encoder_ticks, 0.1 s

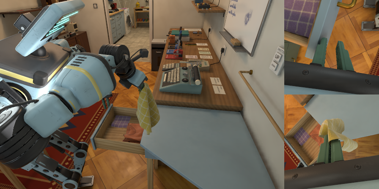R joints 140 48 -90 102 104 -68 15, 561 -156 1122, 37 44 -82, 68 -72 -8, 2. L joints 34 80 -53 126 68 -35 -61, 303 294 700, 15 -45 -88, -96 13 -23, 20. Torso joints 394. Base. Camera 546 -725 1459, 3 84 -55, 100 -5 -4
3636,2594,1025,3210,3231,1280,2215,2,2433,2963,1449,3478,2822,1646,1349,20,394,0,0,2048

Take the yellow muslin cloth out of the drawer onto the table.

3636,2594,1025,3210,3231,1280,2215,2,2419,2962,1464,3478,2818,1646,1351,20,394,0,0,2048
